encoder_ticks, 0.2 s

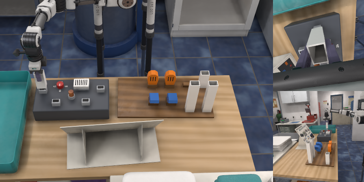R joints 81 95 -81 74 92 -100 -95, 680 -420 199, 0 0 -100, -100 1 0, 31. Torso joints 684. Base. Camera 1937 -79 1541, -65 6 -76, 6 100 3
2969,3126,1125,2895,3098,913,963,31,684,0,0,2048

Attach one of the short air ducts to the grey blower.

2970,3122,1123,2897,3095,915,963,0,684,0,0,2048
